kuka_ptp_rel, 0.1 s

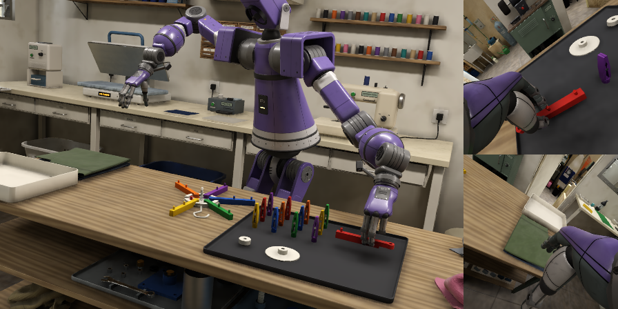R joints 21 116 -35 121 98 -17 3, 371 -389 222, 0 0 -100, 95 30 0, 96, tips 15 -12 123, 21 106 124, 4 106 125, -13 107 122. L joints 6 48 43 60 56 -56 -29, 289 704 43, -1 0 -100, -89 -45 1, 8, tips 15 -34 124, 25 -57 125, 6 -58 125, -10 -38 58. Torso joints 507. Base. Camera 1321 1367 489, -63 -75 -22, -78 62 9

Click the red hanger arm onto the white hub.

R: PTP_REL {A1 -0.07, A2 -0.01, A3 0.08, A4 -0.01, A5 -0.06, A6 -0.02, A7 0.08}
L: PTP_REL {A1 -1.06, A2 0.65, A3 1.04, A4 2.11, A5 -0.08, A6 -1.70, A7 1.58}
L: GRIP(0.0)
